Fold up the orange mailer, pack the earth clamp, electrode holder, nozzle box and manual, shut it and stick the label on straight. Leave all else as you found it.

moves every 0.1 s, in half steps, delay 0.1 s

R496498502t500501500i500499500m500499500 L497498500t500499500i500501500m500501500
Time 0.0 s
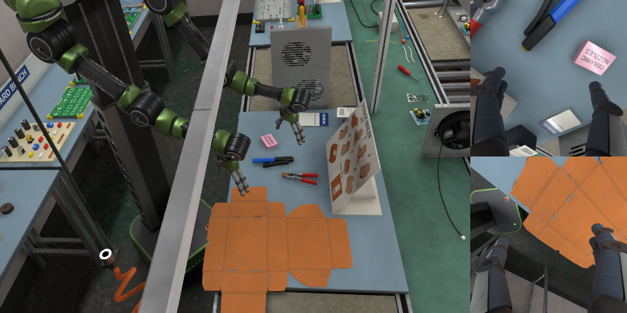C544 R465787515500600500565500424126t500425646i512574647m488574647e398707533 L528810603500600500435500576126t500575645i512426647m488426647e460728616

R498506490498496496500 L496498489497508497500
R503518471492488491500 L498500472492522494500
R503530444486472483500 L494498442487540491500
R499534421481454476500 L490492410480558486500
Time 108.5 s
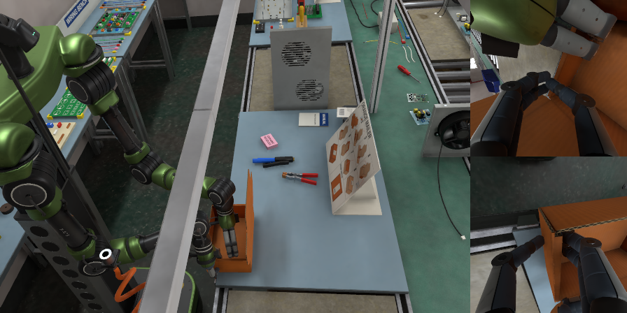C544 R447827448515596523504476597007t500486644i512510646m488510646e356771430 L463810450510571430490571570000t500504645i512494646m488495646e386766521

L500526500
L499528502
L500524503
L499520504
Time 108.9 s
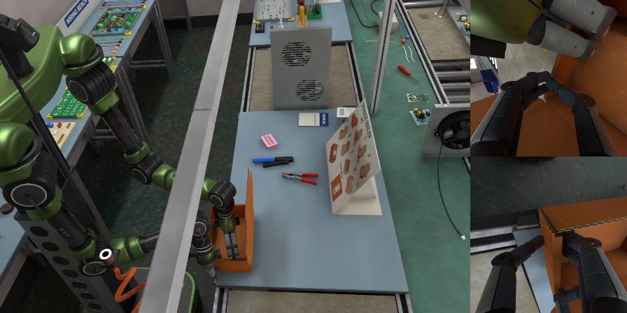C544 R447827448515596523504476597008t500486644i512510646m488510646e356771430 L463814450510571430490571570000t500502644i512494646m488494647e386766521

L498522506t500491496i500509496m500510496
L499522507t500484490i500518491m500518491
L500522506t500481487i500522488m500522488
Ri500499500 L499526507t500485490i500518491m500519490
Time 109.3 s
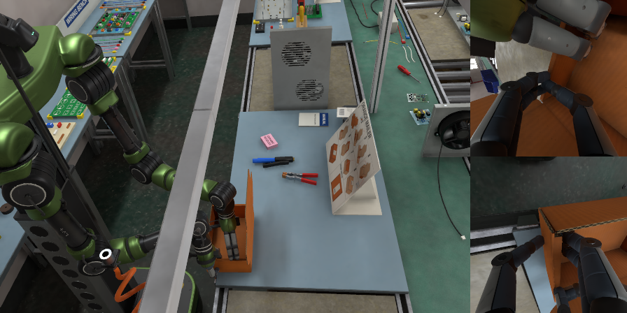C544 R446827448515596523504476597008t500486644i512510646m488510646e356771430 L463815450510570429491571569000t500496641i512495646m488494646e386766522

L499530507t500490494i500514493m500516492
L499534510503500503500t500494497i500511495m500513495
L499536510t500498500i500509497m500510497
Lt500502502i500507498m500508498
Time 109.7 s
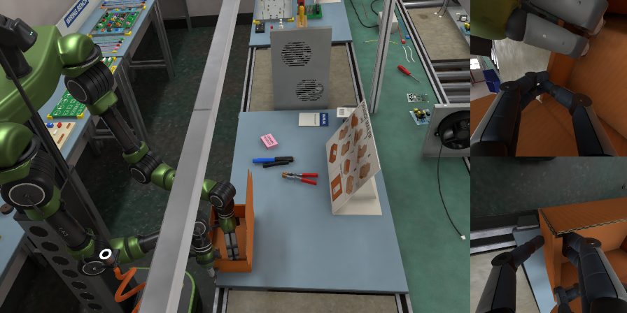C544 R446827449515596523504476597008t500485644i512510646m488510646e356771430 L463815451510569428492572568000t500495640i512492646m488491647e385766522

Lt500504503i500507498m500508498
hold
Rm500498500
hold
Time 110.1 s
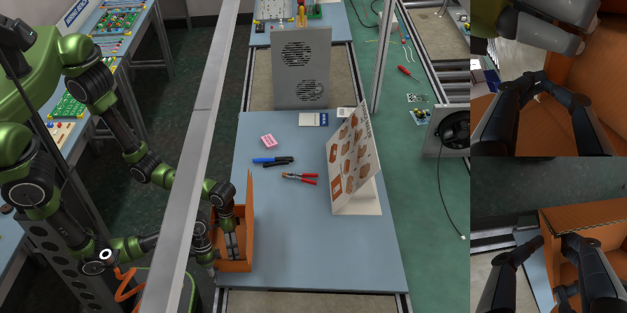C544 R446827449515596523504476597008t500485644i512510646m488510646e356771430 L463816452510569428492573568000t500496642i512488648m488487648e385766522

hold
Rt500506498i500496498m500496498 L500514494
Rt500510496i500493497m500493497 L501500490t500501500
Rt500511496i500493497 L500488487
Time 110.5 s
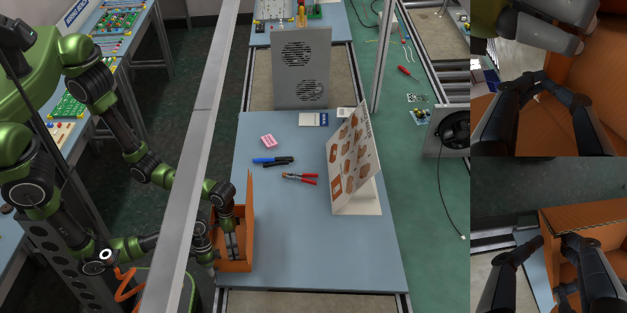C544 R446827449515596523504476597006t500486644i512509645m488509646e356771430 L463816451510569428491572569000t500499643i512489648m488488648e385766522

Rm500493497 L499476489
Rt500510496 L500464494
L498452506
Ri500492497 L496448533t500499499i500504498
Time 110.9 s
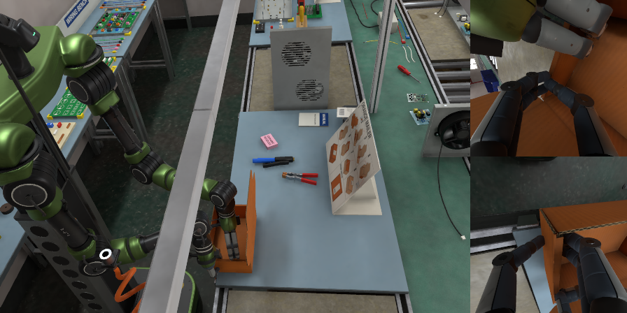C544 R447827448515596523504476597005t500487643i512509645m488509646e356771430 L464811450509571430490571570000t500502644i512494647m488494647e386766521

R499500502 L495450561t500498499
R513500500498502499500 L493456591t500497498i500505498m500505498
R528500501500504500500 L491462616t500495497i500506497m500507497
R543500499500506500500 L489466630t500494497i500507497
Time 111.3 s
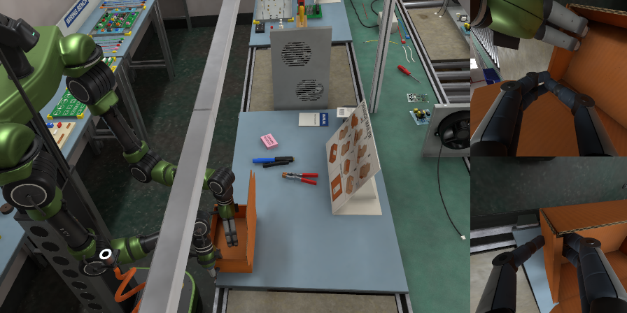C544 R448827448515596523505476597005t500487643i512509645m488509646e357771430 L463804463509571430490571570000t500502644i512494646m488494647e383767526

R548500499500508500500 L489470633t500496499i500505498m500505498
R551500499500508500500 L489474617t500500501i500502499m500502499
R551500499500510500500i500494498 L490480594
R551500499 L492486559t500501500i500501499
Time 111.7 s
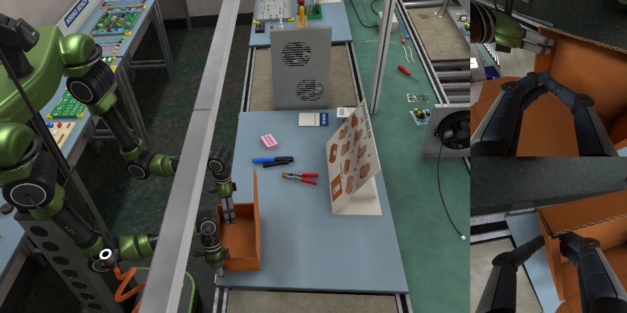C544 R455827448516596522508476597005t500487643i512508645m488510646e363770432 L462800481509570430490571570000t500502644i512494646m488494647e378769531

R548500496500508497500 Lm500502499
R534498497i500495498m500490496
Lt500499500i500502500
R506500500500502500500
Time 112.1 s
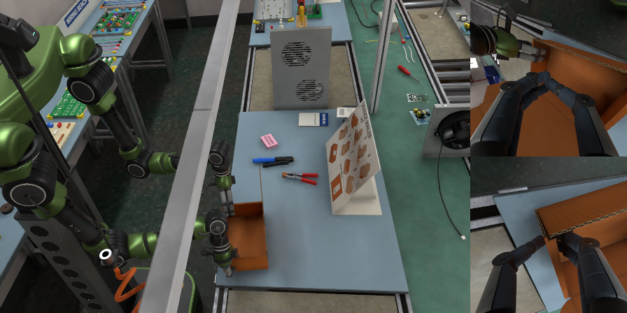C544 R463827448517596522512476596005t500487643i512508645m488511646e371768433 L461799486509571430490571570000t500503644i512494646m488494647e377769533

Li500502499
Li500502499
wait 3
R496500499
Ri500496499m500489495
hold
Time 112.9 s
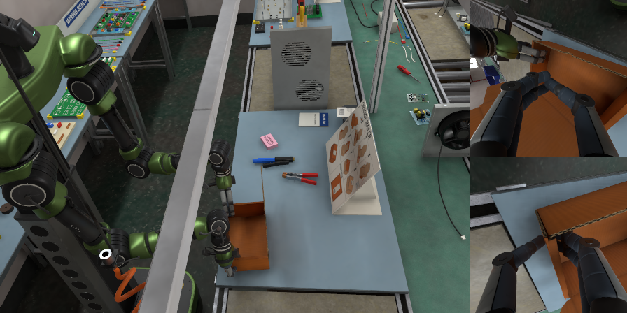C544 R463827448517596522512476596005t500487643i512508645m488511646e371768433 L461799486509571430490571570000t500503645i512494646m488494647e377769533

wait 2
Rt500507497i500497499m500492497
Rt500502499i500499499m500498499
Rt500499500i500501500m500501500
Rt500498500i500502500m500502500
Rt500496500i500503500m500503500
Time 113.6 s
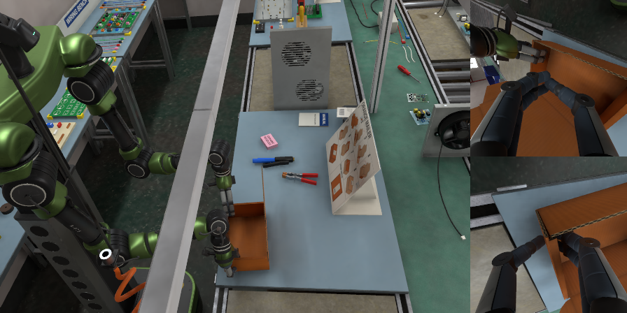C544 R463827448517596522512476596008t500486643i512510646m488513647e371768433 L461799486509571430490571570000t500503645i512494646m488494647e377769533

Rt500495500i500506500m500505500
Rt500488502i500514501m500514500
Rt500491502i500513501m500511500
hold
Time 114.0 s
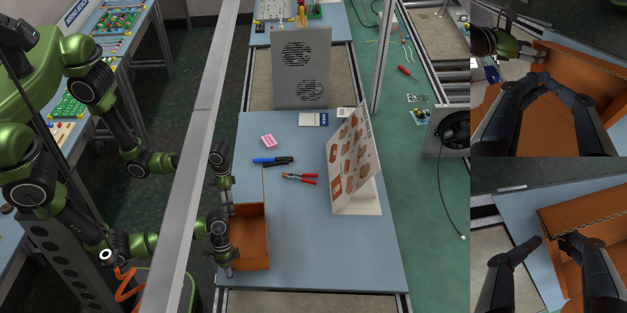C544 R463827448517596522512476596028t500477645i512520646m488523647e371768433 L461799486509571430490571570000t500503645i512494646m488494647e377769533

Rt500497501i500505500
hold
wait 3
R498494499
R497476497
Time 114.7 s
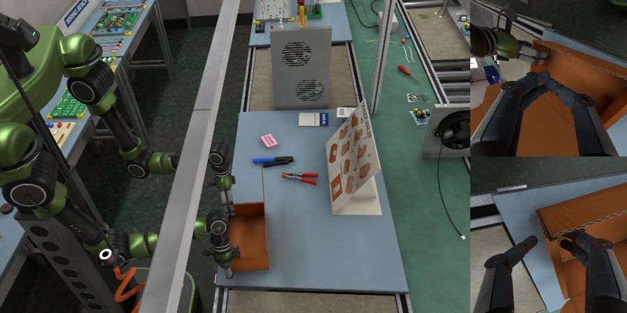C544 R463827448517596522512476596035t500474646i512525647m488526647e371768433 L461799486509571430490571570000t500503645i512494646m488494647e377769533

R497454497
R497430497
R498414496
R498414496
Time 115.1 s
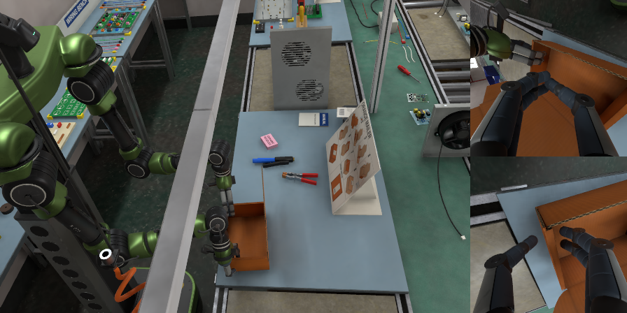C544 R462821448517596522512476596035t500474646i512525647m488526647e371768433 L461799486509571430490571570000t500503645i512494646m488494647e377769533

R498428496
R497454497
R498476499
hold
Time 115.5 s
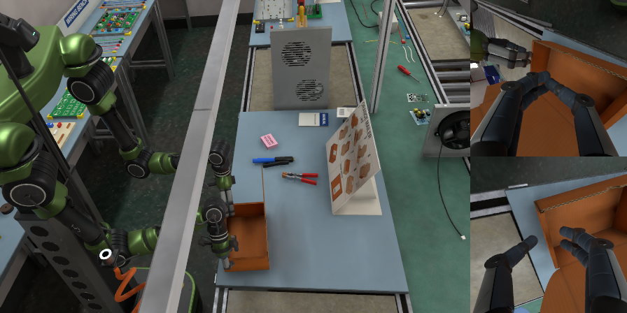C544 R462809447517596522512476596035t500474646i512525647m488526647e372768433 L461799486509571430490571570000t500503645i512494646m488494647e377769533

hold
hold
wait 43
R480494502499500492500 Lt500501500i500500499m500501499
R459490505497502485500 Lt500512502i500491501m500491501
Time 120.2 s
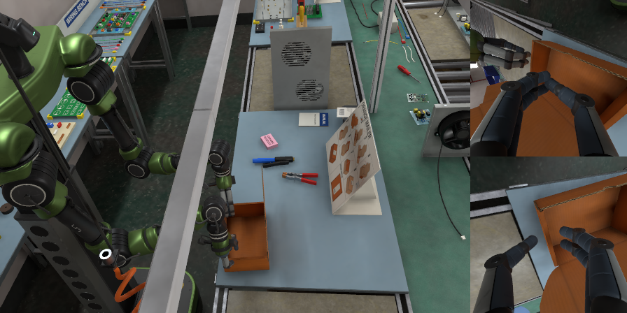C544 R462808447517596522512476596035t500474646i512525647m488526647e372768433 L461799486509571430490571570000t500503645i512494646m488494647e377769533

R428484507498502475500 Lt500522501i500483500m500483500
R407478510496502468500 L497498500t500526501i500477500m500478500
R392476510496500462500 Lt500523500i500478500m500478500
R392474510497498461500 Lm500485500
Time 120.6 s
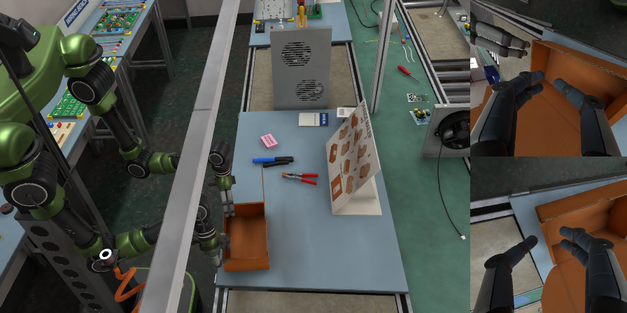C544 R452806448531593520510476597035t500474646i512525647m488526647e353771429 L461799486509571430490571570030t500524646i512477647m488478647e377769533

R404476508497498466500
R425480505499498473500 Li500497500
R453486502
hold
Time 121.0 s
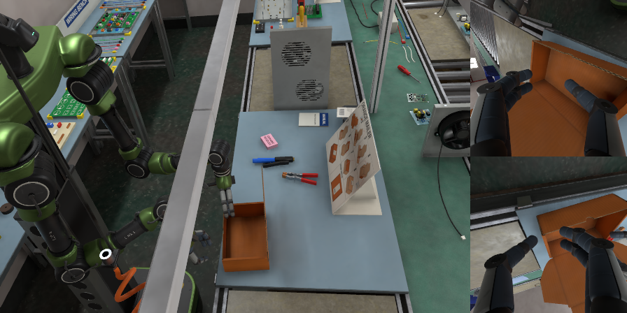C544 R437802449547586519505477597035t500474646i512525647m488526647e334770422 L461798486509571430490571570051t500535646i512466647m488467647e377769533

R492496501500500497500
hold
hold
hold
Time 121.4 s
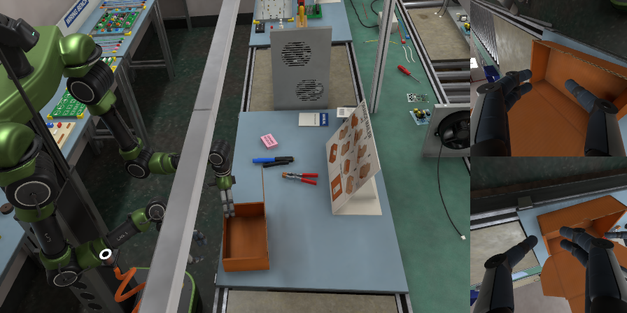C544 R436802449549585519504477597035t500474646i512525647m488526647e333770421 L461799486509571430490571570052t500535646i512466647m488466647e377769533

B504499503
B515497511
B528495521
B537493527
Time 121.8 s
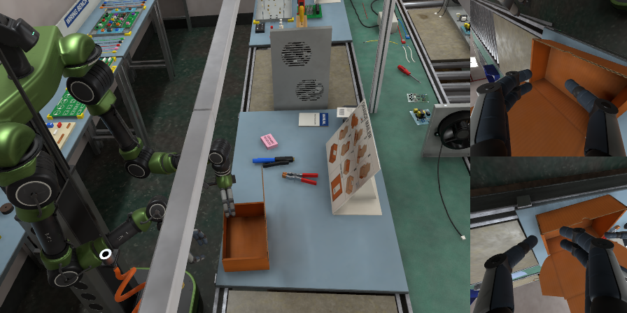C544 R439801451549585519502477597035t500474646i512525647m488526647e341770419 L464798488511571430489571570052t500535646i512466647m488466647e381769533

R511506499 B538493527
B530494521
B515497511
hold
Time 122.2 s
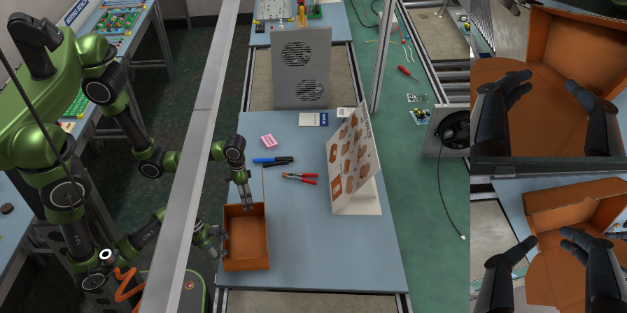C544 R459803454546586523495476597035t500474646i512525647m488526647e357770416 L481800493515571431483570569052t500535646i512466647m488466647e391769532

hold
hold
hold
hold
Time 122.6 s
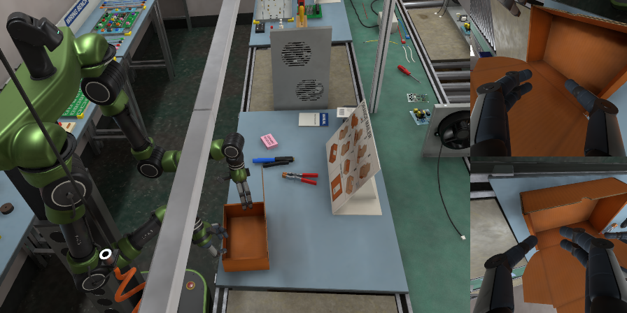C544 R455801455548585523495477597035t500474646i512525647m488526647e356770416 L476798493516571431484571569052t500535646i512466647m488466647e390769532

hold
hold
hold
hold
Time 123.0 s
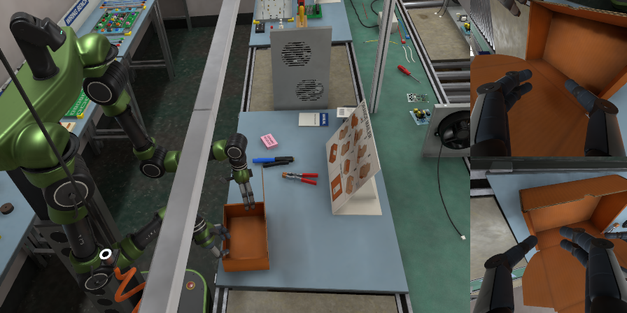C544 R457802454547585523495476597035t500474646i512525647m488526647e357770416 L479799493516571431484571569052t500535646i512466647m488466647e390769532

hold
hold
hold
hold
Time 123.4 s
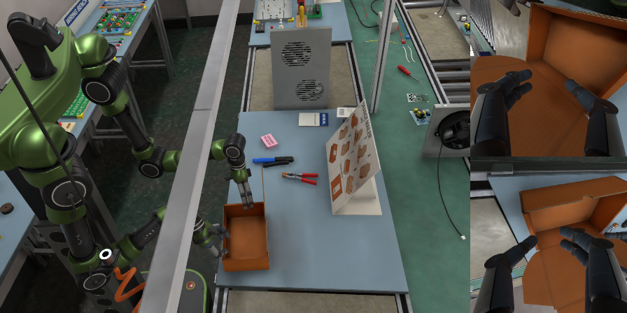C544 R456802454547585523495477597035t500474646i512525647m488526647e357770416 L478798493516571431484571569052t500535646i512466647m488466647e390769532

L497504521504502495500
L498510546509506492500
L499520581516510485500
L506528607521514481500
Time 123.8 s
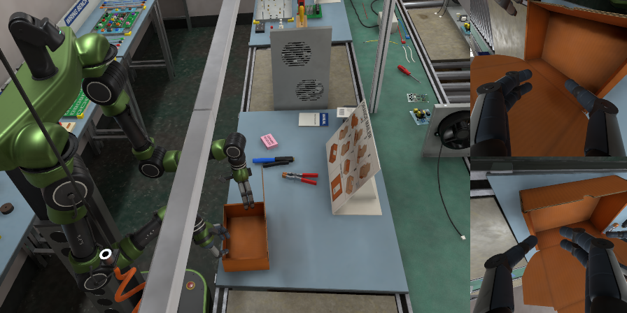C544 R457802454547585523495477597035t500474646i512525647m488526647e357770416 L478800497516572433487569571052t500535646i512466647m488466647e388770533

L509534628527516478500
L514536638531520479500
L521538642535520477500
L535536638537522479500
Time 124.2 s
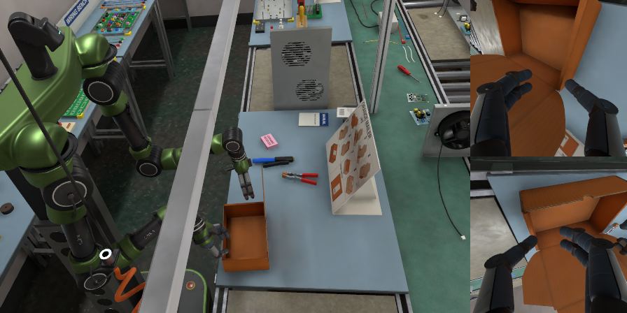C544 R457802454547585523495477597035t500474646i512525647m488526647e357770416 L480805518519579442502559581052t500535646i512466647m488466647e385770535

L558536626538520480500
L583536613538520483500
L607536594539516486500
L623534578539514488500
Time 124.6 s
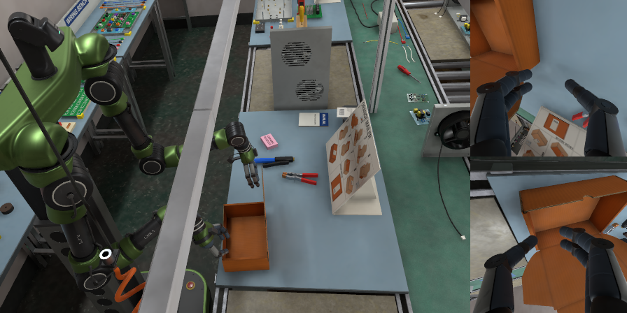C544 R457802454547585523495477597035t500474646i512525647m488526647e357770416 L490812538522587456517541590052t500535646i512466647m488466647e392769537

L631530565538514490500
L635526557538512493500
L633524553536512494500
L629522547535512496500
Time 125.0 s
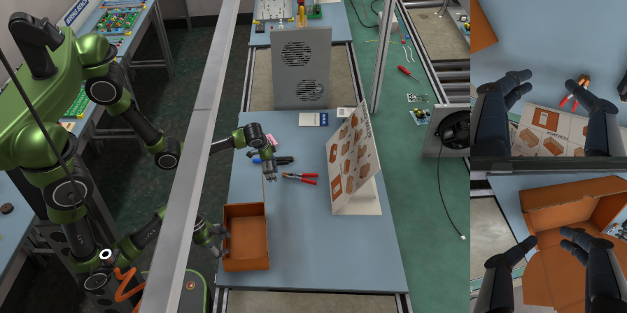C544 R457802454547585523495477597035t500474646i512525647m488526647e357770416 L511818550523594473526521594052t500535646i512466647m488466647e411763539

L611516539529510496500
L588512530524508497500
L554506517
hold
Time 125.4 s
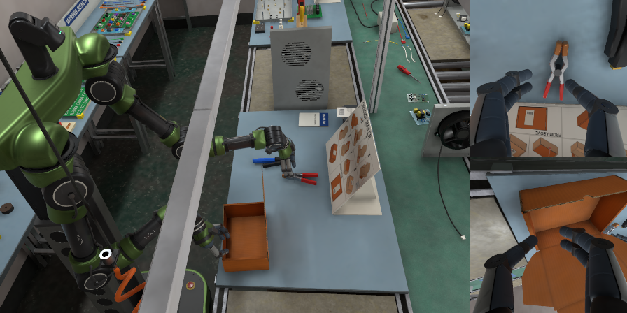C544 R457802454547585523495477597035t500474646i512525647m488526647e357770416 L529821557523596486531506595052t500535646i512466647m488466647e426754540

hold
L501496498501500498500
hold
hold
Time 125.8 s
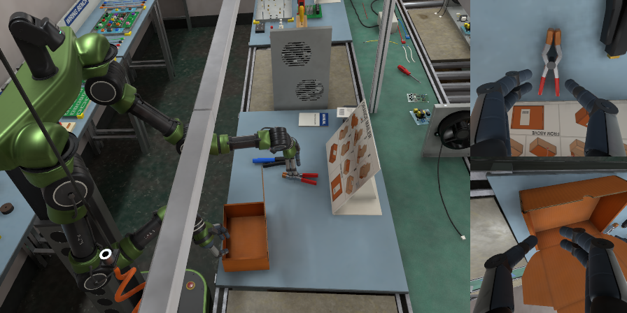C544 R457802454547585523495477597035t500474646i512525647m488526647e357770416 L531821558523597488532504595052t500535646i512466647m488466647e427753540

hold
hold
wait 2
L499516502500498500500
L500532503500494500500
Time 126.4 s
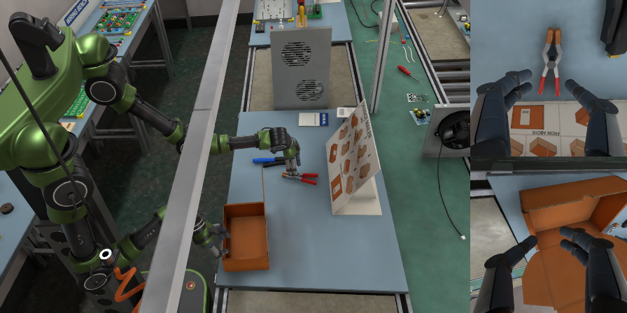C544 R457802454547585523495477597035t500474646i512525647m488526647e357770416 L531821558523597488532504595052t500535646i512466647m488466647e427753540

L500546503
L499548502
L497542500
L497534500
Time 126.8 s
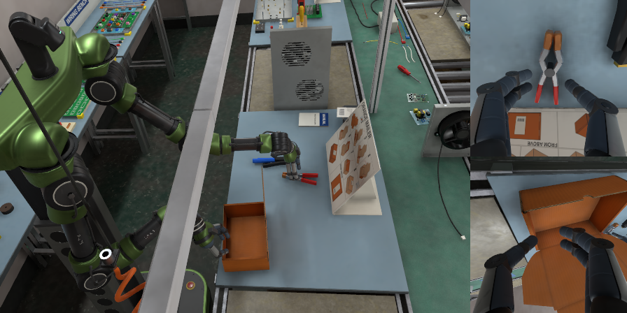C544 R457802454547585523495477597035t500474646i512525647m488526647e357770416 L531829558523597489529504596052t500535646i512466647m488466647e430751540

L498522499
L498510499
hold
hold
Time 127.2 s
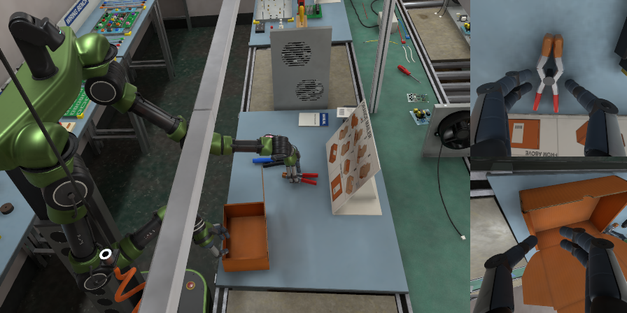C544 R457802454547585523495477597035t500474646i512525647m488526647e357770416 L531832558524597489529504596052t500535646i512466647m488466647e432749540

hold
Lt500494500i500505500m500505500
hold
Li500505500m500505500
Lt500494500i500505500m500505500
Lt500494500i500506500m500506500
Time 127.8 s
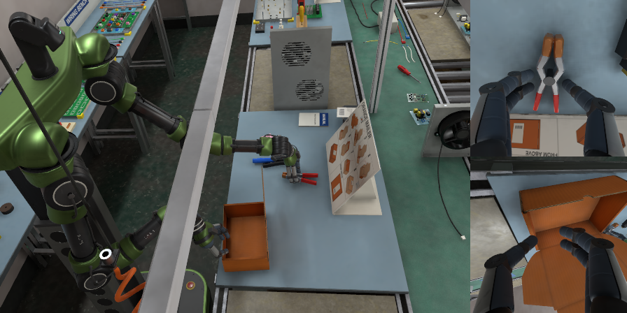C544 R457802454547585523495477597035t500474646i512525647m488526647e357770416 L531832558523597489529504596042t500529646i512470647m488471647e432749540

L497498500t500494500
Lt500494500i500506500m500506500
Lt500494500i500506500m500506500
Lt500499500i500506500m500502500
